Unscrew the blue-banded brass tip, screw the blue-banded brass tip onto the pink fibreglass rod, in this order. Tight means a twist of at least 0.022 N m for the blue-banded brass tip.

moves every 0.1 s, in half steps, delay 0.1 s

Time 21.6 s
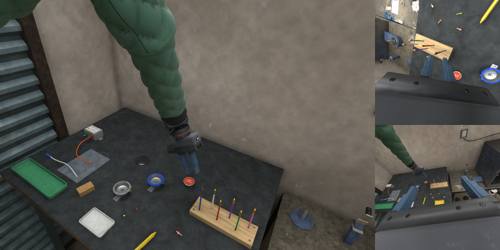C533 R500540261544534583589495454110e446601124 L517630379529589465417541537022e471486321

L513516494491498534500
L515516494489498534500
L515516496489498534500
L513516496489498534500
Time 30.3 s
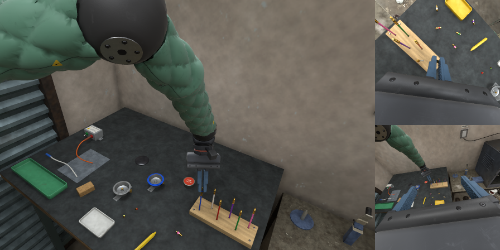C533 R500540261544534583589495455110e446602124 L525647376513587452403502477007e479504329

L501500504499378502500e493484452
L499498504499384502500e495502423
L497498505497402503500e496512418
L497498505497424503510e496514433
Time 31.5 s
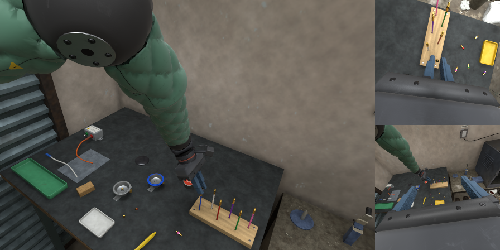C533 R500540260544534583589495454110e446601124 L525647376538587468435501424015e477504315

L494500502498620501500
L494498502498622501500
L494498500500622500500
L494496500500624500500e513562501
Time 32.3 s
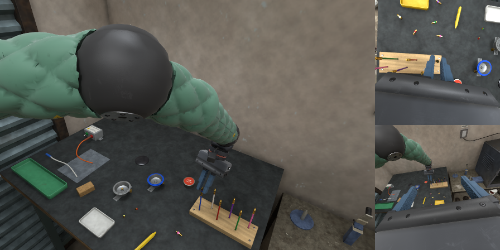C533 R501540261544534583589495454110e446601124 L524647376461587469438500578015e481523313

L497498505500618500500
L497496505500612500500e490504451
L497498503500594500500e490480474
L499496504499576498485e493472491
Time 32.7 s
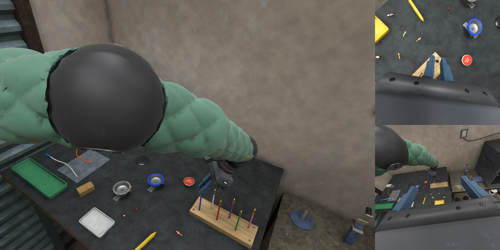C533 R501540261544534583589495455110e446601125 L523647377450586506513500599015e479521303

L499498504499544498500
hold
L499498502502502499500
L499498502500498500500
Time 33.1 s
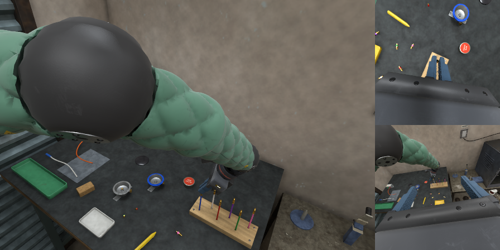C533 R500540261544534583589495454110e446602125 L524647377453587516533500595007e478518301

L498498501500472500500e511520530
L498498501500440500500
L496500501499408498500
L498500501502388499500e516516587
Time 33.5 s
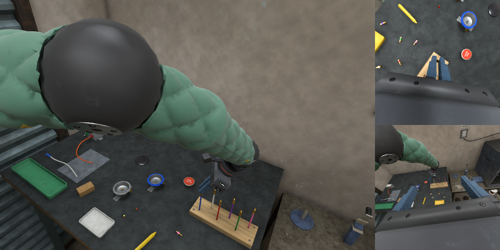C533 R501540261544534583589495455110e446601125 L523647377450587496495501600007e480518309

L498500501502380499500
L500500500502380499500
L500500500502376501500e503488562
L500500500501376502500
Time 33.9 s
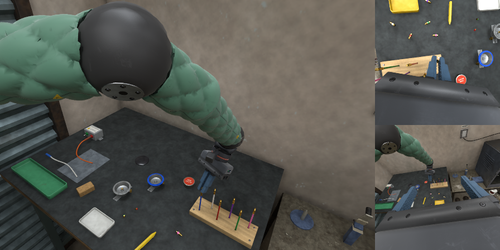C533 R500540261544534583589495455110e446602124 L524647376470587460421501561007e481514324

L501500502501374502500
L501500502501374502500
L501498502499376504500e491466505
L501498502499378502500
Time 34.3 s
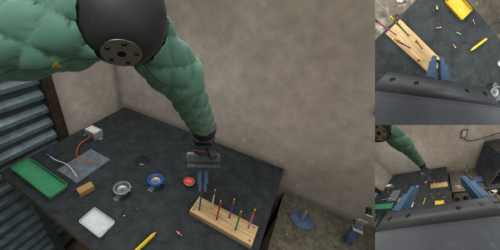C533 R500540261544534583589495455110e446602124 L525647376513587452403502477007e479504328

L501500504499378502500e492482458
L499498504497386503500e494498427
L499498504497402503500e496512420
L497498503498424501500e495514431
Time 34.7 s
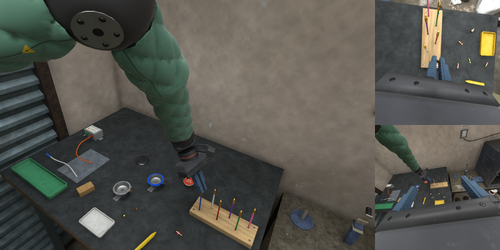C533 R501540261544534583589495455110e446602125 L525647376543587475449501414007e476500316

R497496503 L497498503498454501500
L495498504496480501500
hold
hold
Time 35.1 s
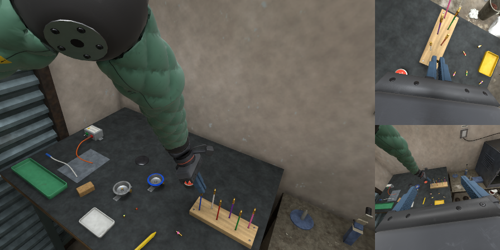C533 R501540261544534583589495455110e446602125 L525647377547586483467500406007e475500311

L496496501500500500500
hold
hold
hold
L496498501500500500500
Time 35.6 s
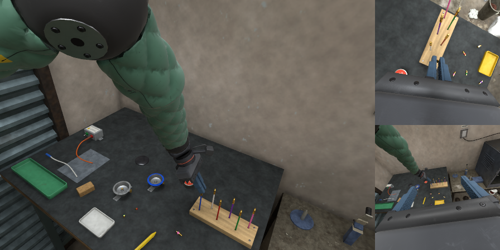C533 R501540261544534583589495455110e446602124 L525647376547587484467500406007e475500311

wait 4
L496498501500500500510
L496498501500500500508
hold
hold
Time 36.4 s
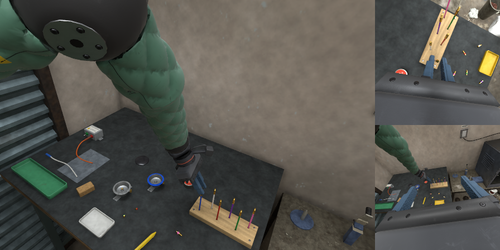C533 R501540261544534583589495455110e446602124 L525647376547587484467500406015e475500310

L499498502498512501500
L499498502500544500500
L498500501500578500500
L496500501500602500500e520546548
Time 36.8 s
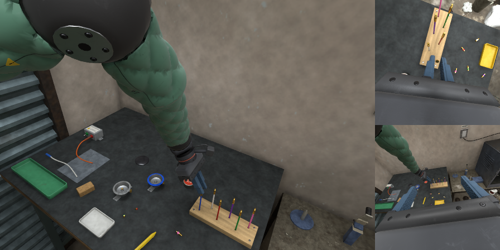C533 R501540261544534583589495454110e446602125 L525647376540587471441501420015e477503314

L496498501498614501500
L494498502498620501500
L494498500500620500500
L493496498500620500500e514562506
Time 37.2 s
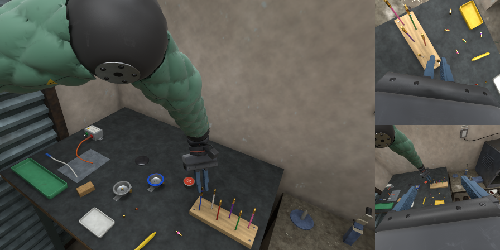C533 R501540261544534583589495454110e446602124 L525647376504587450400500493015e480512321

L494496500500622500500
L492496502500620500500
L492500502500624500500
L495498504500620500500e502550454
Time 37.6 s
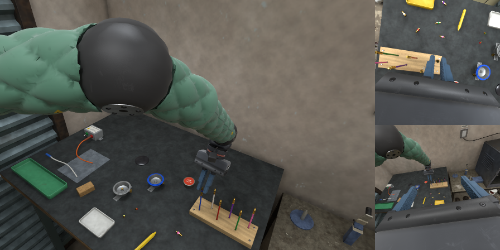C533 R501540261544534583589495454110e446601124 L524647376464587466432500573015e481522315

L497498505500618500500
L497498505500616500500e493522444
L495498505500602500500e492494465
L497496505500584500500e493470490
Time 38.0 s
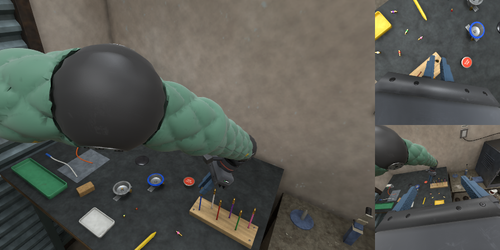C533 R501540260544534583589495455110e446602124 L524647377450586503507500600015e479522303

R495496505 L499498504500556500485e496480499
L499500502499528498500
hold
L499498502
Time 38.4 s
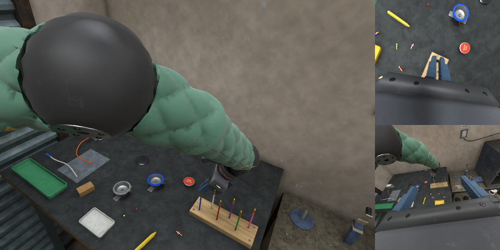C533 R500540261544534583589495454110e446602125 L524647377453587516533500594007e478517302

L498498501500484500500
L498498501500452500500
L498498501500420500500
L498498501502396499500e517518584
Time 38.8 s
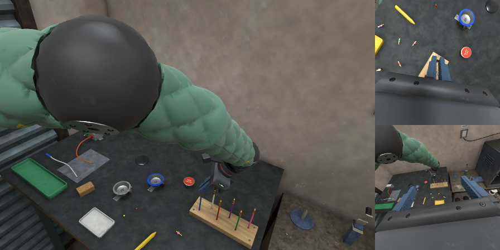C533 R501540261544534583589495455110e446602125 L524647377450586500502501600007e480518309

L498498501502386499500
L500498500502378499500
L500498500502378501500
L500498500502378501500e500482552
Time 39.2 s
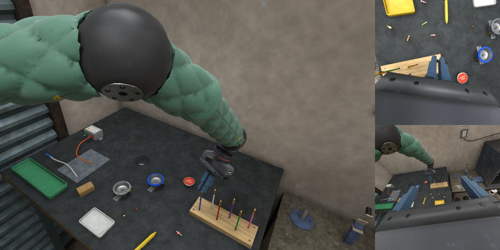C533 R500540261544534583589495454110e446602124 L524647376467587463426501568007e481515323

R498498501 L502498499501376502500
L502498499501376502500
L502498501501378502500e491468507
L502498501499374502500
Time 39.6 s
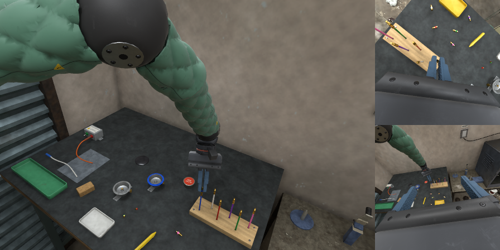C533 R500540261544534583589495455110e446602124 L525647376509587451401501484007e479505328

L501498502499382502500e492480465
L501498502499386502500e494494435
L501498502499398502500e495506423
L499498502496416501500e496516428
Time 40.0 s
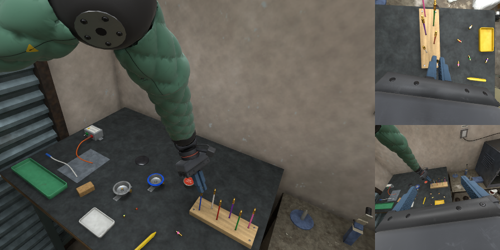C533 R501540261544534583589495455110e446602124 L525646376542587473445501417007e476500317

R497496503 L499498502496444501510
L499498502498474501508
L497498503498492501500
R495496505
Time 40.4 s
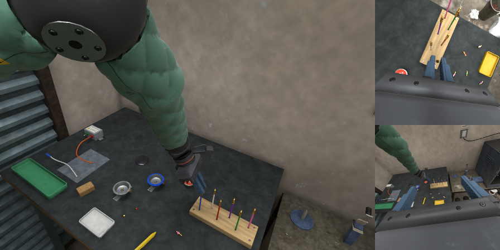C533 R501540261544534583589495455110e446602125 L525647377548586484468500405015e475500311

L496498501500516500500
L498498499500546500500
L497498497500578500500
L496498499500602500500
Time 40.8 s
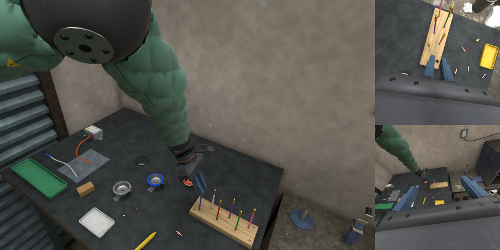C533 R500540261544534583589495454110e446601125 L525647376541587471442500419015e477503314

L496498501500618500500
L494500502498622501500e519560536
R496498501 L494498500498622501500
L494496500500624500500
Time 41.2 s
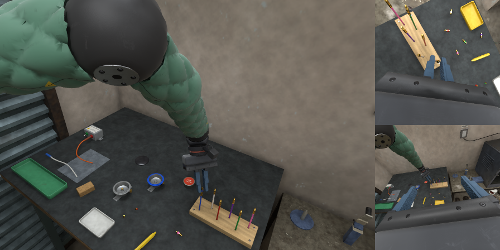C533 R501540261544534583589495454110e446602124 L525647376504586450400500492015e480512321

L492496500500622500500e512564492
L492496502500620500500e508556483
L495498504500620500500e504552470
L495500505500622500500
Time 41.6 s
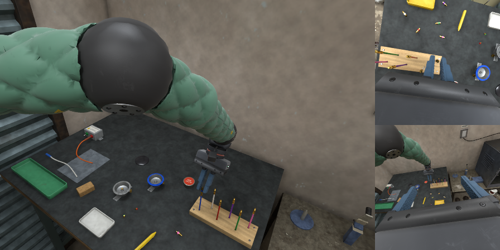C533 R500541260544534583589495454110e446602124 L524647376464587466432500573015e481521315

R497496505 L497498505500618500500
L497498503500616500500e491520440
L497498503502604499500e491490461
L497498505502582499500e492472486
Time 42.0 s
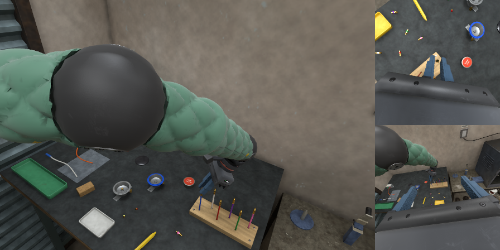C533 R501540261544534583589495455110e446601124 L524647377450586503507500600015e479522303

L497498505500558500485
hold
L498498501499508498500
hold
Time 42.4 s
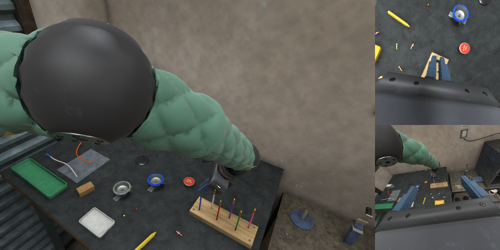C533 R500540261544534583589495454110e446602125 L524646377453587516532500595007e478518301

L498500501500484500500e508518523
L498500501500452500500
L498500501499422498500
L498500501499396498500e517518584
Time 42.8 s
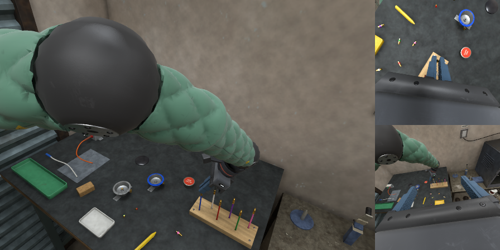C533 R501540261544534583589495455110e446602125 L524646377450587500502501600007e480518308

R497496503 L498500501502386499500
L500500500502378499500
L500500500502376501500e504492565
L500500500501378502500
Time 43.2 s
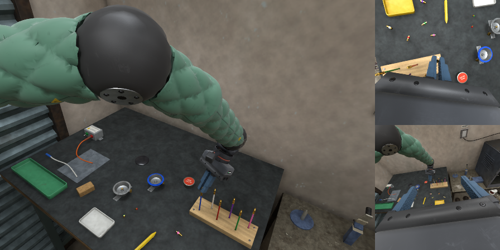C533 R500540261544534583589495454110e446602124 L524646376467587463426501567007e481515323

L502500499501378502500
L502500499501376502500e494470523
R498498501 L502500501501376502500
L502500501499376502500
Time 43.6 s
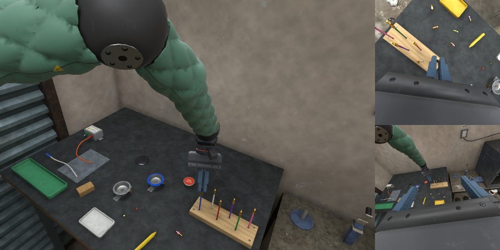C533 R500540261544534583589495455110e446602124 L525646376509587451401501485007e479505328

L501500502499380502500
L501500504499386502500e493488444
L501498504499396502500e494506421
L499498502499416502500e496518420
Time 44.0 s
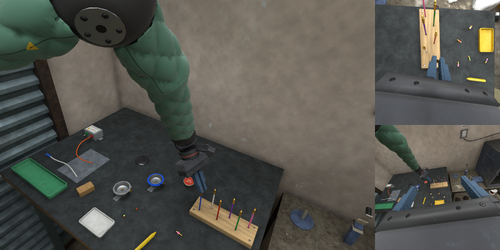C533 R501540260544534583589495454110e446602124 L525646376542587473444501417007e476500318

L499498502498442501500
L499498502498472501500
L497498503498492501500
R493496506
